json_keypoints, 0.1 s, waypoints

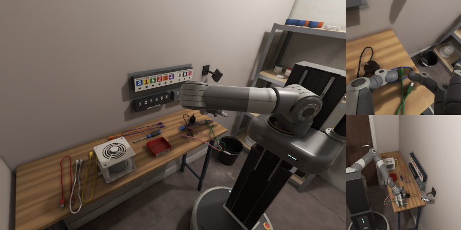R -94 -492 919, -40 -51 -76, -84 54 8, 21, tips 0 -24 158, 30 124 157, 0 20 160, -30 124 157. Base. Camera 784 146 1562, -53 -64 -55, -80 60 7
{"arm": {"points": [-45.9, -431.0, 1010.1, -76.2, -503.5, 917.1, -111.0, -481.3, 920.3], "thumb": [0.0, -24.4, 157.6], "index": [30.3, 124.4, 157.3], "middle": [0.0, 20.2, 159.5], "ring": [-30.3, 124.4, 157.3]}, "base": [0.0, 0.0, 0.000]}

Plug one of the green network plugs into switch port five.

{"arm": {"points": [-49.8, -431.1, 966.0, -79.0, -507.6, 875.8, -115.0, -486.3, 879.1], "thumb": [0.0, -23.5, 157.4], "index": [30.3, 124.7, 157.2], "middle": [0.0, 22.0, 159.7], "ring": [-30.3, 124.7, 157.2]}, "base": [-0.2, 0.0, 0.000]}
